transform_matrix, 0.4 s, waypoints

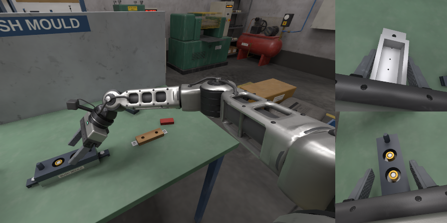R 523 60 952, 1 76 -65, 100 -1 1, 70. L 567 340 937, 74 -17 -65, -22 -97 1, 56. Base. Camera 117 -43 1318, 70 -41 -58, -50 -87 0
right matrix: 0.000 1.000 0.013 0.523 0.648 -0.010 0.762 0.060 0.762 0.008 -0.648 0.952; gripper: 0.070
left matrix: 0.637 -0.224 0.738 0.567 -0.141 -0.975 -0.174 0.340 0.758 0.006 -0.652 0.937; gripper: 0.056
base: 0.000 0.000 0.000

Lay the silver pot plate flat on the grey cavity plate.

right matrix: 0.051 0.997 0.065 0.527 0.644 -0.082 0.760 -0.031 0.763 0.003 -0.646 0.969
left matrix: 0.561 -0.491 0.667 0.558 -0.313 -0.871 -0.378 0.285 0.767 0.003 -0.642 0.998; gripper: 0.046
